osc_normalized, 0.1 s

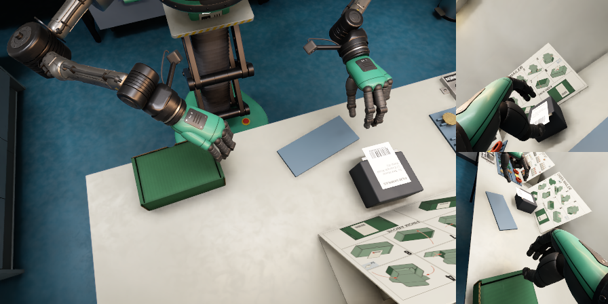R 521 -106 1005, 8 10 -99, 56 82 13, 23, tips 15 28 124, 21 65 125, 4 66 125, -13 66 121, -27 68 109. L 554 250 1006, 62 -2 -79, -78 2 -62, 54, tips 15 -12 125, 24 -82 126, 6 -82 125, -10 -40 66, -21 -39 60. Base. Camera 790 -141 1565, -39 9 -92, 28 96 -2

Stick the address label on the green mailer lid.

[0.000, 0.000, 0.000, 0.000, 0.000, 0.000, 0.52, 0.000, 0.000, 0.000, 0.000, 0.000, 0.000, 0.000, 0.000, 0.000, 0.000, 0.000, 0.000, 0.000, 0.000, 0.000, 0.000, 0.000, 0.000, 0.000, 0.000, 0.000, -0.13, 0.000, 0.000, 0.000, 0.000, 0.000, 0.000, 0.000, 0.000, 0.000, 0.000, 0.000, 0.000, 0.000, 0.000, 0.000, 0.022, 0.100, -0.001]
